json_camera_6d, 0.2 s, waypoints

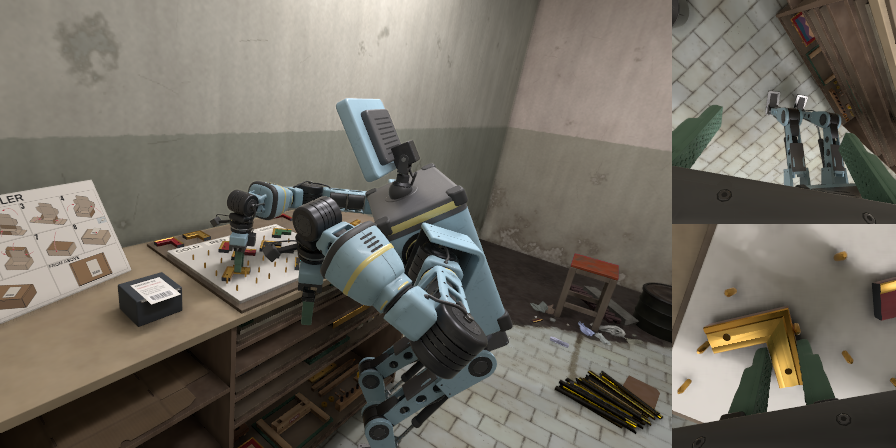R -306 132 1242, -14 93 34, -4 -34 94, 25. L -59 160 852, -11 82 57, 2 -57 82, 110. Base. Camera 1486, 11 -94 -34
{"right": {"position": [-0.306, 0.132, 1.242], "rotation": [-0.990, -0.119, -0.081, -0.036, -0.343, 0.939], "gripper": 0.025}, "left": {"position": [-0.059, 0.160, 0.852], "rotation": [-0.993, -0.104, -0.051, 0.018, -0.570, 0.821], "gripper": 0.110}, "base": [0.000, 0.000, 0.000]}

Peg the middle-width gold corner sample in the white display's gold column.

{"right": {"position": [-0.307, 0.136, 1.244], "rotation": [-0.994, -0.089, -0.070, -0.035, -0.344, 0.938], "gripper": 0.001}, "left": {"position": [-0.059, 0.160, 0.852], "rotation": [-0.993, -0.103, -0.050, 0.018, -0.570, 0.821], "gripper": 0.110}, "base": [0.000, 0.000, 0.000]}
